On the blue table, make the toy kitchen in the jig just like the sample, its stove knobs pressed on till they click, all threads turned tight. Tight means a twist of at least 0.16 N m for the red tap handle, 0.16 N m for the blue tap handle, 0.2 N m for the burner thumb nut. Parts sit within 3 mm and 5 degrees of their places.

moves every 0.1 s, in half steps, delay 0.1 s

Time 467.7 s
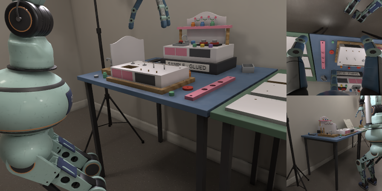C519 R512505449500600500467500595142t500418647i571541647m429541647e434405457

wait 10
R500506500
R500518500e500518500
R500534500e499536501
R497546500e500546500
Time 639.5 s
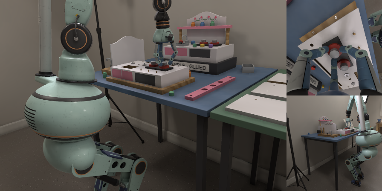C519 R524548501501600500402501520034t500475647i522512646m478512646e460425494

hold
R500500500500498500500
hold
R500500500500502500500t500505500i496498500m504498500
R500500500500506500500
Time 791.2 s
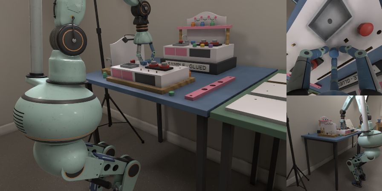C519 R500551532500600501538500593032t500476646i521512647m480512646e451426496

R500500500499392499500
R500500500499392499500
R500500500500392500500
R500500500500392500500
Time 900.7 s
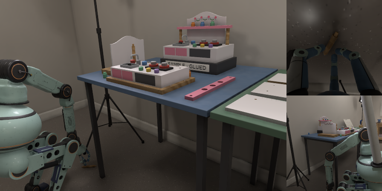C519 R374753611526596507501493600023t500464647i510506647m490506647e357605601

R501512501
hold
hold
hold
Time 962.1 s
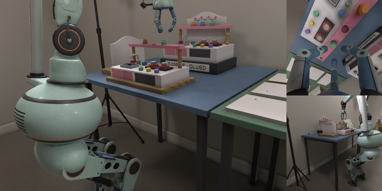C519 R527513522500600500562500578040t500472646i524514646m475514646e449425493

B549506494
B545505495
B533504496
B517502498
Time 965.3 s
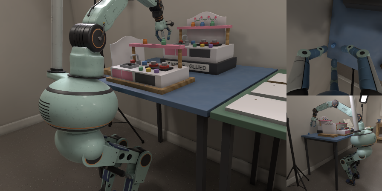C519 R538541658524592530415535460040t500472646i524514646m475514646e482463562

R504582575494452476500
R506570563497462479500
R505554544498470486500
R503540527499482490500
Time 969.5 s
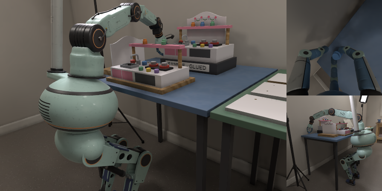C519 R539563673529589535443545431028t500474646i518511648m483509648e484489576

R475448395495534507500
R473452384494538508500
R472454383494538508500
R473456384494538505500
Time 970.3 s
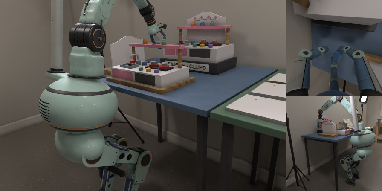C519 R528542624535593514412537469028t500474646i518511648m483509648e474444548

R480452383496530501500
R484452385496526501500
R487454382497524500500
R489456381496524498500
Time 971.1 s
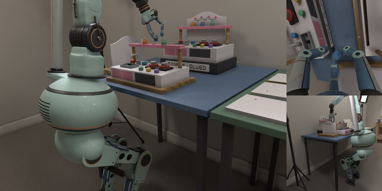C519 R520524571539592497408539505028t500474646i518511648m483509648e457423511

R489486375497532494500
R489488378497530494500
R488490389497528494500
R490492406497524494500
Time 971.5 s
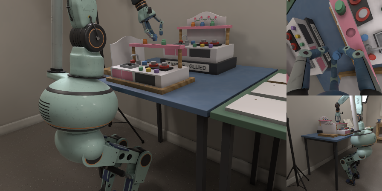C519 R518521545541591489413542525028t500474646i518511648m483509648e445421496

R495498432497518497500
R496506457497512497500
R500512479
R500512494
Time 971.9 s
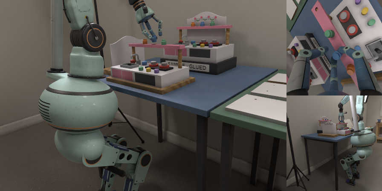C519 R516521531542589483418545535028t500474646i518511648m483509648e436421490

R500510500
R500506500
R500504500
hold
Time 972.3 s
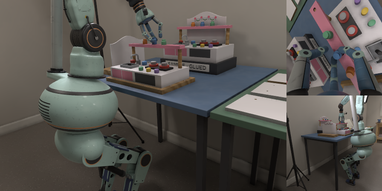C519 R516523531542589483418545535028t500474646i518511648m483509648e437421490

R501502501
hold
hold
hold
R500500500500502503500
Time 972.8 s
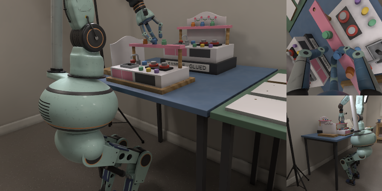C519 R516523531542589483418545535028t500474646i518511648m483509648e437421491

R500500500500500506500
R500500503500500506500
R499502501
R500504500
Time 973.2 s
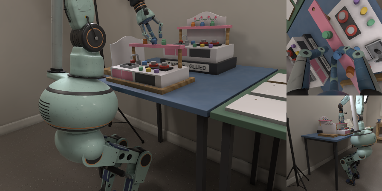C519 R516523532539590482417543535028t500474646i518511648m483509648e437421492

R500504500
R500504500
R500506500m507500498
R500508500
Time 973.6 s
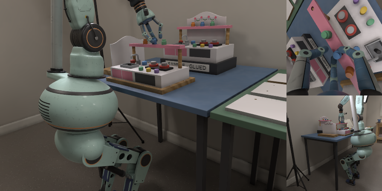C519 R516524532539590482417543535028t500474646i518511648m484507647e438421492

R500500500m507501498
hold
hold
hold
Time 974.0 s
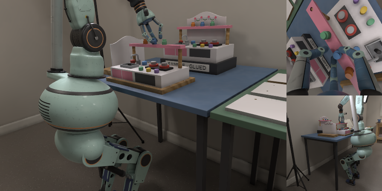C519 R516524532539590482417543535028t500474646i518511648m483508648e438421492

hold
hold
R499492499500498500500
R499486499
R500490500
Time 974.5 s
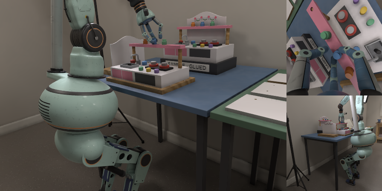C519 R516524532539590482416543535028t500474646i518511648m483508648e437421491

hold
R501500501499500501500
hold
hold
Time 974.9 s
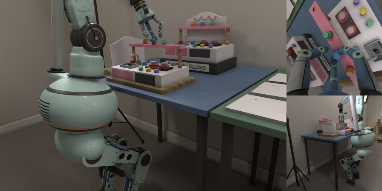C519 R516522532539590482416543534028t500474646i518511648m483508648e437421491

hold
hold
R500502500497500503500
R501504501491500505500
R501504501490500504500
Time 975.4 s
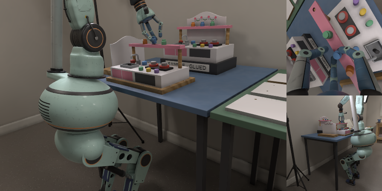C519 R516522531538591481416542534028t500474646i518511648m483508648e438421492

R501504501494500503500
R500504500
R499504499
R500504500
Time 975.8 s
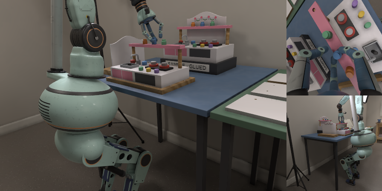C519 R516523532536591477415542532028t500474646i518512648m483508648e441421494

R500504500
R500506500
R500508500
R500508500
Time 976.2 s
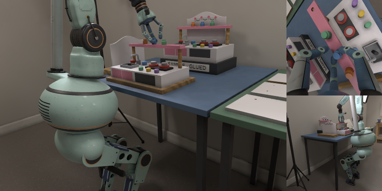C519 R516524532536591477415542532028t500474646i518512648m483508648e441421494

R500508500
hold
R500500500
hold
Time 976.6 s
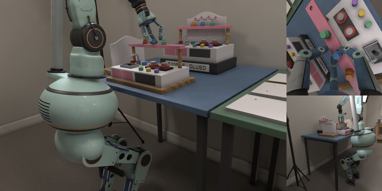C519 R516526532536591477415542532028t500474646i518511648m483508648e442421495

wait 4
Ri493499498m507500498
Ri497500499m503500499
Ri501500500m499500500
Rt500497500i502501500m498501500
Rt500495500i504502500m496503500
Rt500488500i513508499m486510499
Rt500493500i511506499
Rt500498500i507504499m488510499
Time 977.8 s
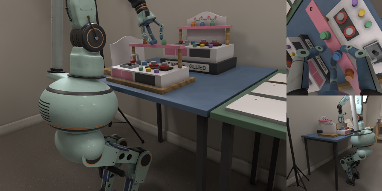C519 R516526532536591477415542532045t500466647i526515648m476512647e441421495

R500500500i502501499m492508499
R499486501
R496466504m497506500
R483456526503504503500m502500501
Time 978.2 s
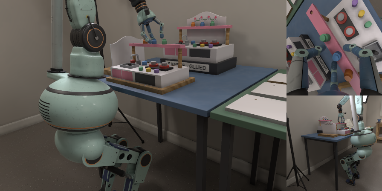C519 R516523532536591477415542532056t500466647i530518647m466520646e441421494

R466456555510508508500m504497501
R454462580512512510500
R445468591514516512500
R440476595515518513500
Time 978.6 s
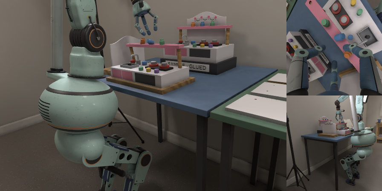C519 R508514545530594481416535540053t500466647i530518647m469518647e442421491

R438478595518520516500m501499500
R436484596518520519500
R435490595518522519500
R436500593516522518500
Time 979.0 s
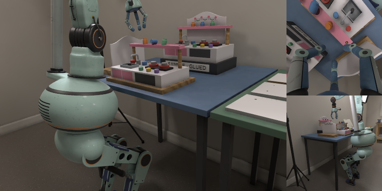C519 R494510566517598489420520556053t500466647i530518647m470517646e449421496

R438510592515520519500
R445518585513518518500
R454522571511514515500
R466522552509510510500
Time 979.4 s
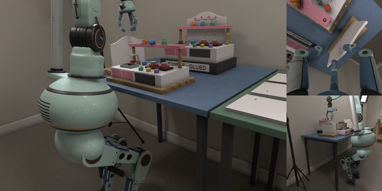C519 R481512585504600496427506569052t500466647i530518647m471517646e454422506

R476520536507508507500
R486516521
R495510507
R500506500
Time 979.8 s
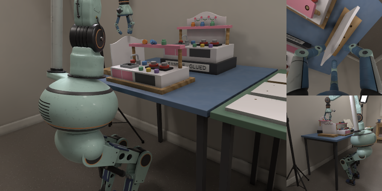C519 R476516592500600500431501572052t500466647i530518647m471517646e456423512

R500504500
hold
R500502500
hold
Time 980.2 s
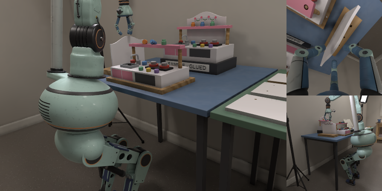C519 R476517592500600500430500572052t500466647i530518647m471517646e456423513

hold
R497516503
R494532505
R496542504
R500542500
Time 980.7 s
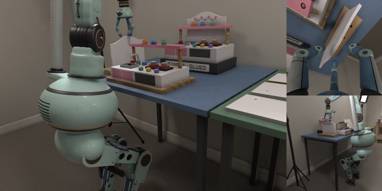C519 R476520592500600500430500572052t500466647i530518647m471517646e457424514

R506534495
R507524493
hold
hold
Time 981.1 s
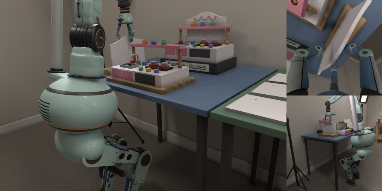C519 R477528591500600500430500572052t500466647i530518647m471517646e457425517

R500500500
hold
Rt500509500i494496500m506497500
Rt500507502
Rt500507502i494496500m506496500
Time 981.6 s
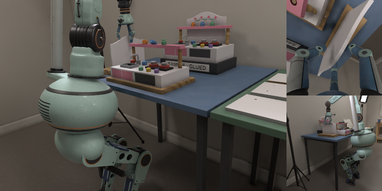C519 R477528591500600500430500572046t500470647i528516647m473516647e457425517

Rt500507501i495497500m504497500
Rt500509500m503498500
Rt500510499
Rt500511498
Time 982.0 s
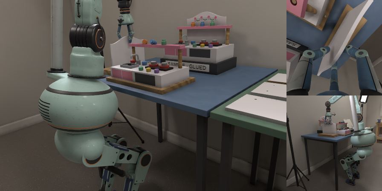C519 R477528591500600500430500572031t500480648i522513647m478513647e457425517

Rt500512497
Rt500512496
Rt500511496
Rt500512495
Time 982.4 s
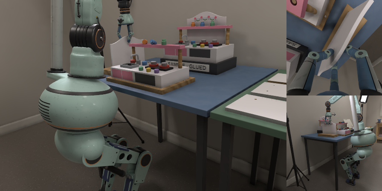C519 R477528591500600500430500572023t500492646i521513647m479513647e457425517

Rt500512495i500497499m500497500
Rt500512495i500495499m500494500
Rt500513493i500491498m500491499
Rt500513492i499489498m501490498
Rt500514490i498489497m502489497
hold
R500496500
R500474500
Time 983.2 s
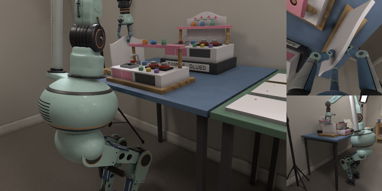C519 R477528591500600500430500572022t500495645i521515647m479515647e457425517

R501450501500506500500
R506432503500534500500
R511422509500566500500
R514426512499586501500
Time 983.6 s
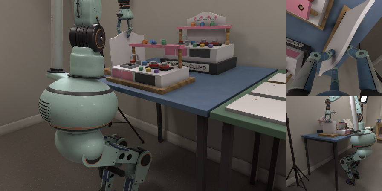C519 R477519592500600500439500579022t500495645i522514646m479515647e456424513

R515436513500598503500
R516440515500602500500
R516440515500602500500
R516440515500602500500
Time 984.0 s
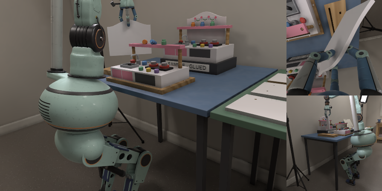C519 R480504595500600500506500600022t500495645i522514646m479515647e456423513

R516438515500604500500
R516438512500604500500
R518440508500604500500
R520442501500604500500
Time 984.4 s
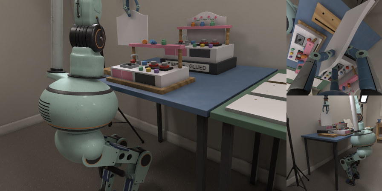C519 R484491598500600500575500566022t500495645i522514646m479515647e457424515

R523444495500604500500
R527446489500604500500
R529450479500604500500
R534454466500604500500
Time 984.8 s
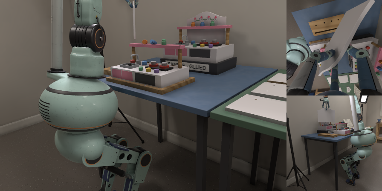C519 R489479597500600500600500495022t500495645i522514646m479515647e458424516

R539456454500604500500
R544460444500604500500
R546462434500602500500
R549464429500604500500
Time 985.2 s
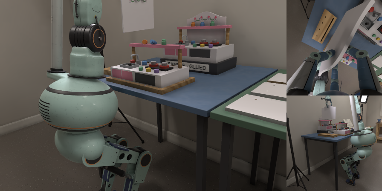C519 R498469588500600500566501425022t500495645i522514646m479515647e457423512

R549464429499604499500
R549468426497604500500
R549478426499602501500
R549504417499600499500
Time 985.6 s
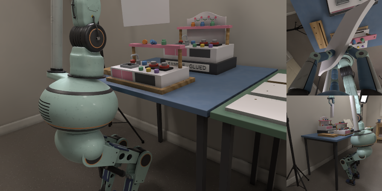C519 R508462572499600501494501400022t500495645i522514646m479515647e454422507

R545534413499590499500
R532572419497560500500
R520602433497532500500
R511614444499514499500
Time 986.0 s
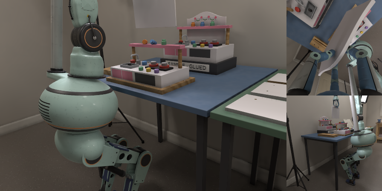C519 R517469554499600501436500423022t500495645i522514646m479515647e448421503

R510612448499506499500
R508602452499504499500
R506590459499504499500
R503566473
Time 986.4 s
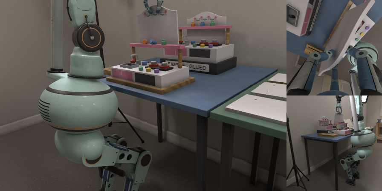C519 R520494542499600501430500429022t500495645i522514646m479515647e443421502

R502544485499502499500
R502528493
R500516497
R499508501
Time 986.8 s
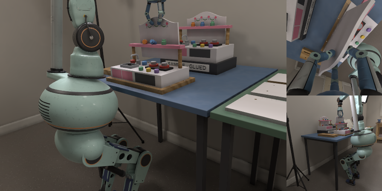C519 R520505538500600500428500430022t500495645i522514646m479515647e443421503

R499506501
hold
R500502500
hold
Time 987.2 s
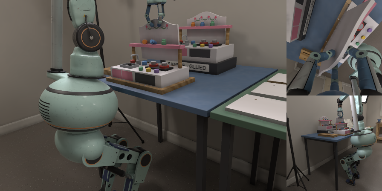C519 R520507538500600500428500430022t500495645i522514646m479515647e444421503

hold
hold
R500500500500500506500
R504502502497500514500
